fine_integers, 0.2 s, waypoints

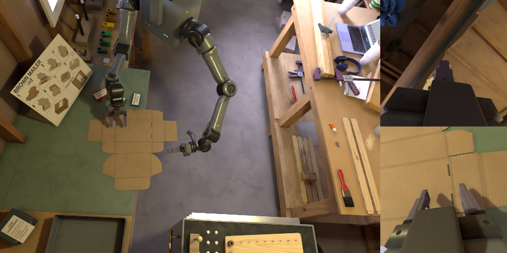R 621 144 905, 42 35 -84, 65 -76 1, 65. L 559 466 867, 71 -70 -13, 40 25 88, 0. Base. Camera 1013 680 2238, -43 -14 -89, -57 81 15
62057,14409,90452,-26639,-9980,-8004,6534,55869,46594,86733,13694,10108,2368,0,0,0,0

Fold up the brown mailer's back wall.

59167,18664,90414,-26275,-9652,-8645,6534,56703,45377,84171,13738,10182,1926,0,-6,-1,-1
